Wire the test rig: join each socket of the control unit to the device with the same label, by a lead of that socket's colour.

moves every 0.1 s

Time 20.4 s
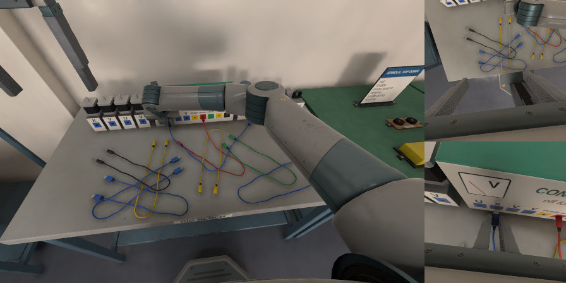C549 R449638399495586550599500510017e535570344 L423546323500600500599500511128e359494270

R500498510
R499498514
R499498517
R499497519
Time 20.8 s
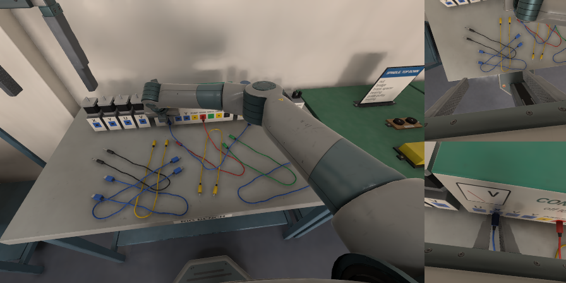C549 R449638403495587549599499510017e532570344 L423546323500600500599500511128e359494271

R500498517
R500498513
R501498506
R502499498
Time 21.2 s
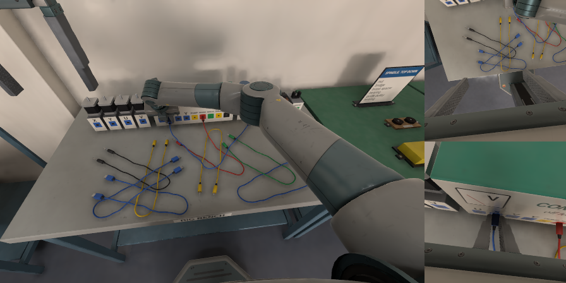C548 R448639405496588548599499511017e531570345 L423546323500600500599500511128e358494272

R502499497
hold
hold
R502498498
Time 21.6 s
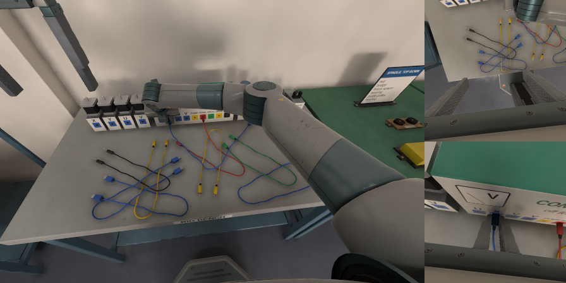C549 R449639403495586550599500511017e533570343 L423546323500600500599500511128e359494270

hold
hold
R502498498500500500510
hold
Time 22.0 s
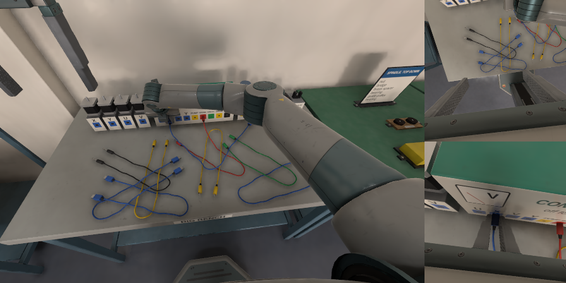C549 R449639403495586551599500511027e534570344 L424546323500600500599500511128e359494270

hold
hold
R501495496
R501486491
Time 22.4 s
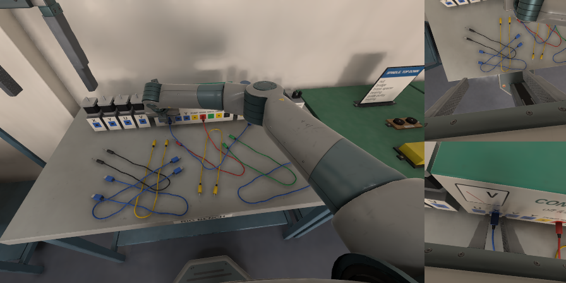C549 R449638403495586550599500511027e534570344 L423546323500600500599500511128e359494270

R507477487499501500500
R517471485499503500500e514481506
R530474488499505500500
R545482495499508500500
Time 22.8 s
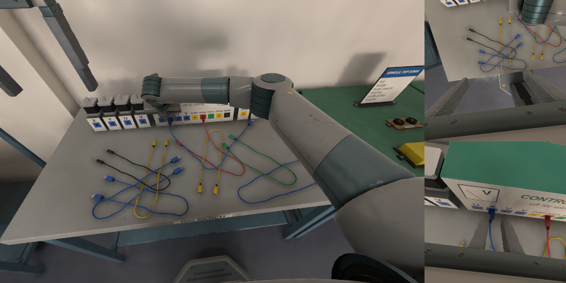C549 R453630398496586550600500508027e539564346 L424546323500600500599500511128e359494270

R549492500499509500500
R543497503500508500500
R529499502500506500500
R515499500
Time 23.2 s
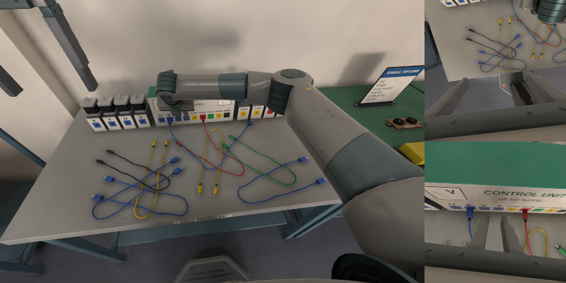C549 R467628399500587550600500499027e550563347 L423546323500600500599500511128e358494270

R507499500
hold
hold
hold
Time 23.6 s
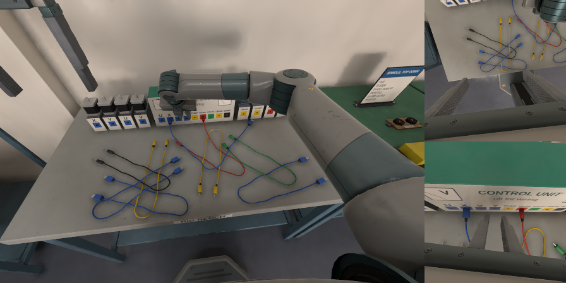C549 R469628399501587550600500497027e551563347 L423546323500600500599500511128e358494270

R516499501500503500509
R532499503500507500500
R553499506500511500500
R567500508500514500500
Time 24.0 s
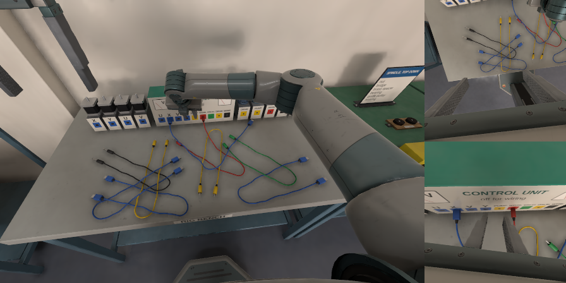C549 R477628400504587550600500491036e557564347 L423546323501600500599500511128e359494270

R575500509500516500500
R578501509500517500500
R578500509500517500500e548499494
R578500509500517500500e548498492
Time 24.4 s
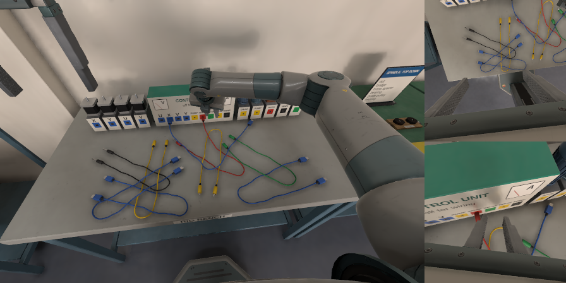C549 R503629403514587548596500472036e575564346 L423546323500600500599500511128e358494270

R578500508500517500500e547498490
R578501508500517500500e546500488
R577504508500516500500e543502487
R575508508500515499500e540503486
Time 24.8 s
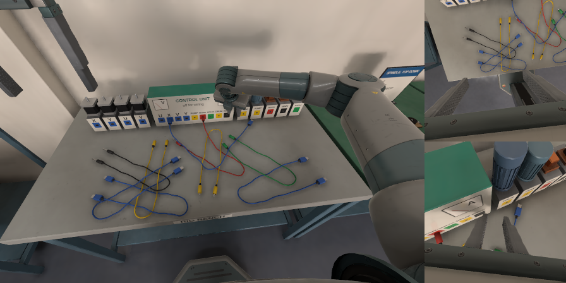C549 R529630406522587545589501454036e591564342 L423546323500600500599500511128e358494270

R563511507500513499500
R548511505500510499500
R528508503
hold
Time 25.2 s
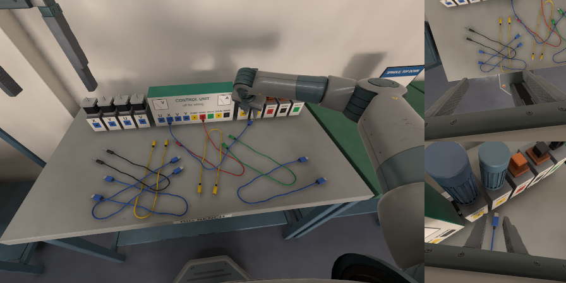C549 R546633408528587541583500444036e600565338 L423546323500600500599500511128e358494270

R504500500
hold
hold
hold
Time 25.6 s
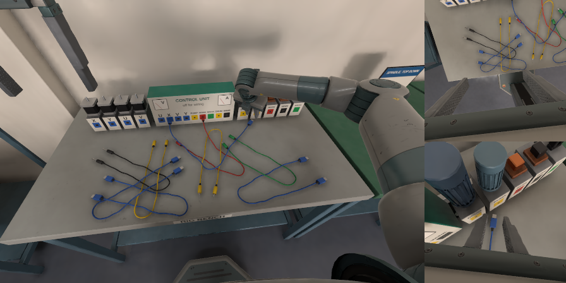C549 R548634409529587541582500443036e601565338 L423546323500600500599500511128e358494270

R500508498500501500496
R499517498
R499525498500501501500
R499527499
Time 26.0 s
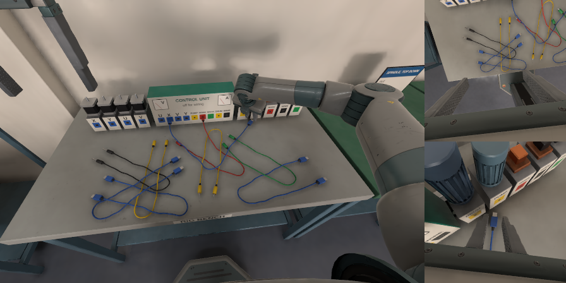C549 R548638409529587541581500442032e600568338 L423546323500600500599500511128e358494270

R499526499
R499522499
R500514499
hold
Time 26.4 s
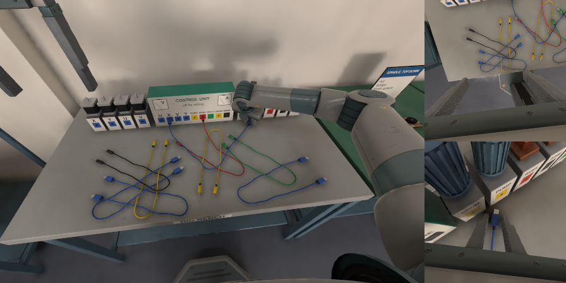C549 R547647409529587541581500442032e599572337 L423546323500600500599500511128e358494270

hold
hold
R501499498500500500468
hold
hold
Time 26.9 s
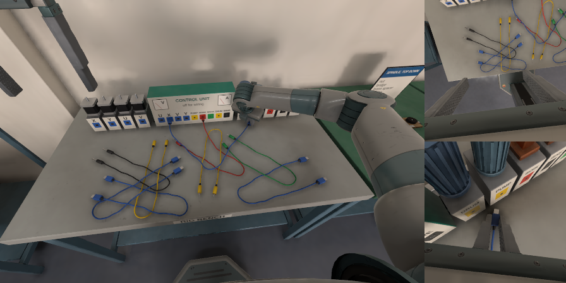C549 R547647408529587541581500442017e599573337 L423546323500600500599500511128e358494270

hold
R500493499
R500481499
R499465499
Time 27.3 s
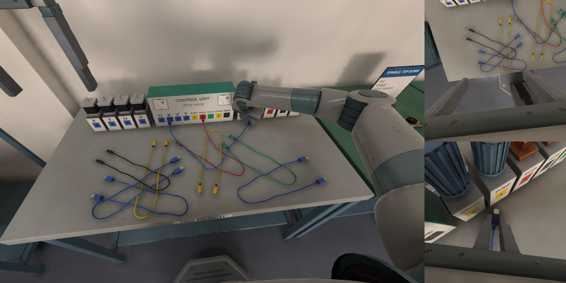C549 R547645408529587541581500442017e600572337 L423546323500600500599500511128e358494270

R498452497500498500500e503474503
R493444493500495500500
R486441487500490500500
R479440481500485500500
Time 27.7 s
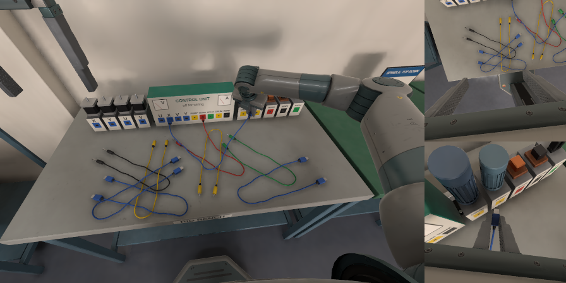C549 R545628407526587542584501446017e602563337 L423546323500600500599500511128e358494270

R474441476500480500500
R471442474500478500500
R470442473500478500500e505469498
R470442472499478500500e501466499
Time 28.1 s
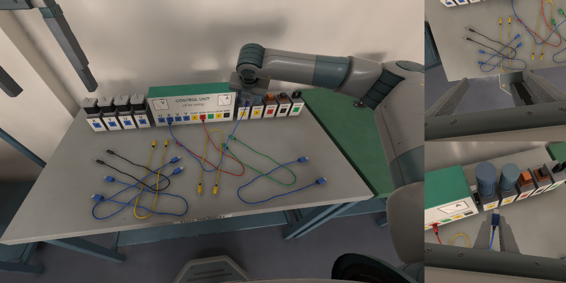C549 R536608399515586548595501468017e605553337 L423546323500600500599500511128e358494270

R469442472499477500500
R469443472499477500500
R469443472500477500500
R473448475500480500500
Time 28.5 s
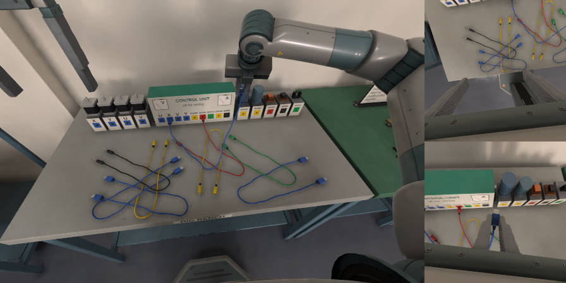C549 R525589390502587550600500495017e605541336 L423546323500600500599500511128e358494270

R478458479500484500500
R485472485500489500500
R492485492
hold
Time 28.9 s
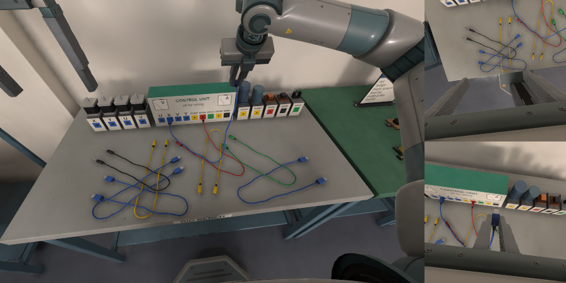C549 R519578384495586550599500510017e604536336 L423546323500600500599500511128e358494270

hold
hold
hold
hold
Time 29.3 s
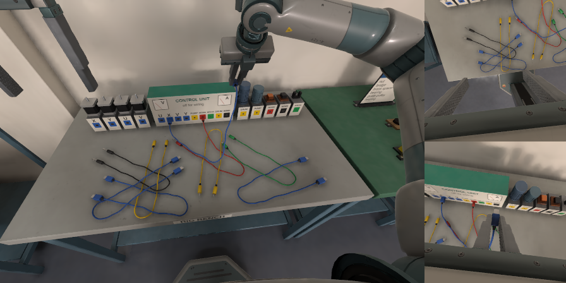C549 R518577384495587550599500510017e604536336 L423546323500600500599500511128e358494270

hold
hold
R500499498
hold
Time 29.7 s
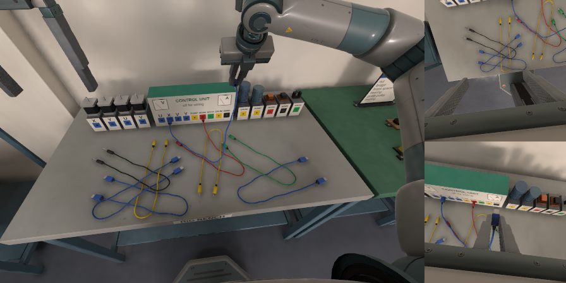C549 R518577384495587550599500510017e604536336 L423546323500600500599500511128e358494270

hold
hold
hold
hold
hold
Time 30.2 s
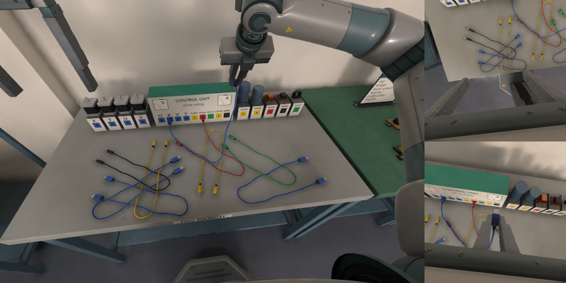C549 R518577384495587550599500510017e604536336 L423546323500600500599500511128e358494270

B500502500
B500509500
R500499499 B500520500
B500532500
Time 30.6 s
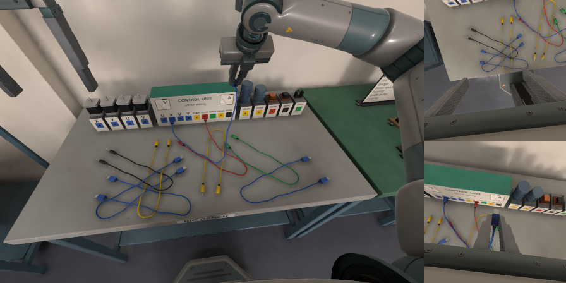C549 R518577384494587550599501510017e602536336 L423546323500600500599500511128e356494270

B500542500
B500551500
B500559501
B500564501
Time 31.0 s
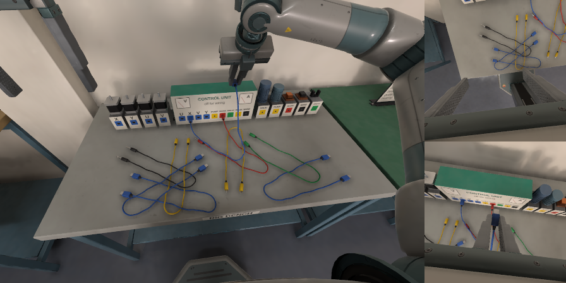C549 R518577384495587550599500510017e607536336 L423546323500600500599500511128e361494270

B500566500
B501566500
B501564500
B500561501
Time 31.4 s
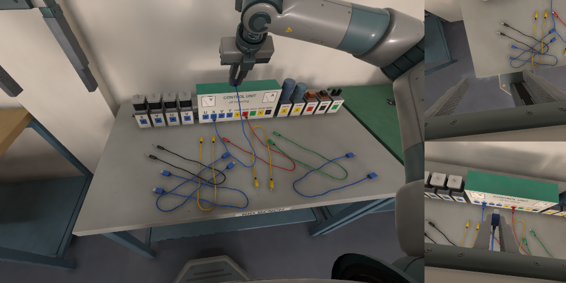C549 R518577384495587550599500510017e604536336 L423546323500600500599500511128e358494270

B500555501
B500547500
B500537500
B500527500
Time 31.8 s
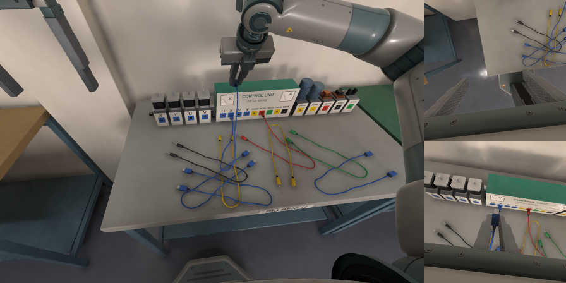C549 R519577384495587550599500510017e607536336 L424547323501600500599499511128e361494271

B500515500
hold
hold
hold
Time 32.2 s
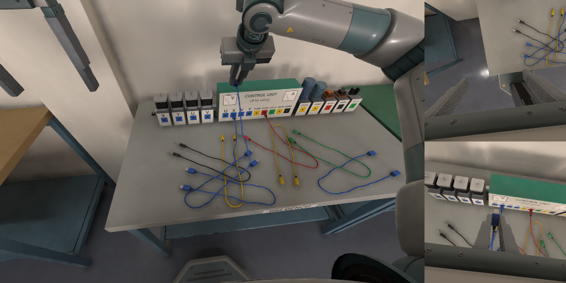C549 R519577384495587550599500510017e604536336 L424546323500600500599500511128e358494270

hold
hold
hold
hold
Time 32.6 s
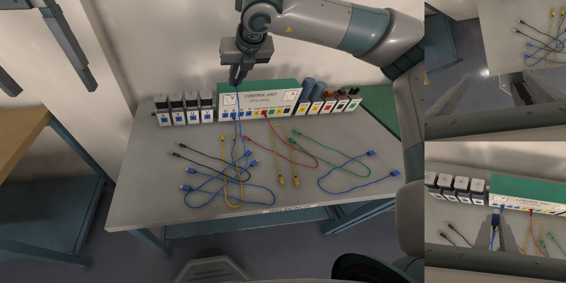C549 R518577384495587550599500510017e604536336 L423546323500600500599500511128e358494270

hold
hold
hold
hold
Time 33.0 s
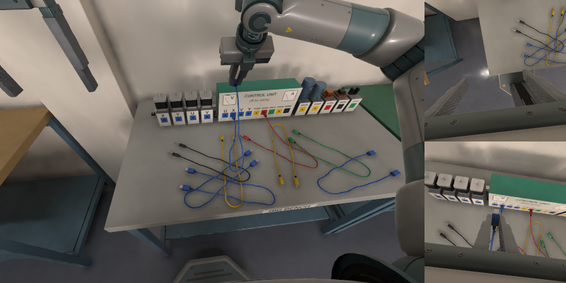C549 R518577384495587550599500510017e604536336 L423546323500600500599500511128e358494270

hold
hold
hold
hold
